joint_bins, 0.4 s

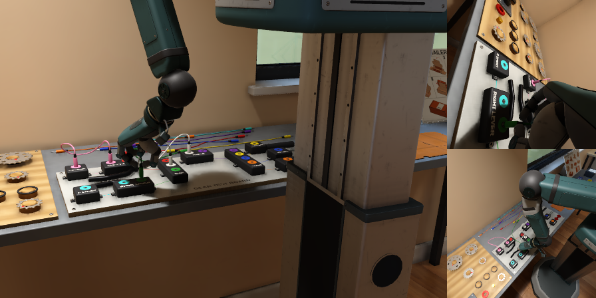R joints 61 80 124 -65 -31, 229 -319 64, -20 -27 -94, 80 -60 0, 2, tips 17 34 106, 18 60 108, 6 44 65. Torso joints 897. Base. Camera 401 660 426, -34 -89 -31, -94 35 2

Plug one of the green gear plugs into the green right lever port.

128 127 128 130 128 0 129 126 127 129 126 126 128 128 128 128 128 128 128
